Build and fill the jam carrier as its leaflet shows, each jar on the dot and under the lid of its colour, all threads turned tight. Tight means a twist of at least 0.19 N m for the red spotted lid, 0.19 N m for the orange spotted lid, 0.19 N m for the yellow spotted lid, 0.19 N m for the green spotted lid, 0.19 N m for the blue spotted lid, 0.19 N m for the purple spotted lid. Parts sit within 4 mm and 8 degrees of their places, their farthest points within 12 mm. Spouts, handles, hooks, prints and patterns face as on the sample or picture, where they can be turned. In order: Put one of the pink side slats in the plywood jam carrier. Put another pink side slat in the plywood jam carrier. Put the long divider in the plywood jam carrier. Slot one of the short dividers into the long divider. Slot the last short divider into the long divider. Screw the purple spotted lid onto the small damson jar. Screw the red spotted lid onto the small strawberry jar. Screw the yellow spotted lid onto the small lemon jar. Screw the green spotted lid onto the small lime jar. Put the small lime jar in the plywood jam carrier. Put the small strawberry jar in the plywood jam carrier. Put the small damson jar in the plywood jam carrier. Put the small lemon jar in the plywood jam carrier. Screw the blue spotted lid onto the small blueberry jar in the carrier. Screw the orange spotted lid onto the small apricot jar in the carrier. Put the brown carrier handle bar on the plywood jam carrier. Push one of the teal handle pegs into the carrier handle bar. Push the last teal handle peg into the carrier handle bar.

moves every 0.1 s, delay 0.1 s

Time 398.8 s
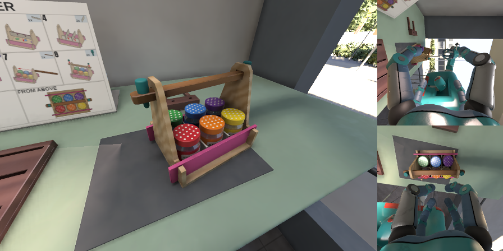C538 R512480301500600501597501476030t500478623i522500623m500521623r478500623e578443327 L403487272583500556461429558091t500553623i552500623m500448624r447500623e364462174 E476538

hold
hold
hold
hold
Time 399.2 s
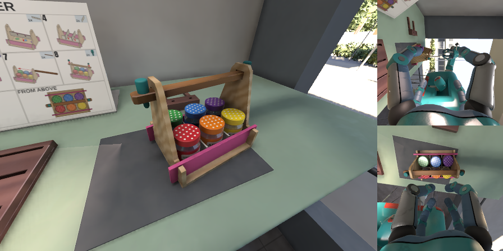C538 R512480301500600501597501476030t500478623i522500623m500521623r478500623e578443327 L403487272583500556461429558091t500553623i552500623m500448624r447500623e364462174 E476538

hold
hold
hold
hold
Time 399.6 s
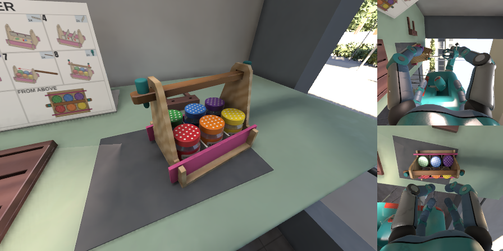C538 R512480301500600501597501476030t500478623i522500623m500521623r478500623e578443327 L403487272583500556461429558091t500553623i552500623m500448624r447500623e364462174 E476538

done
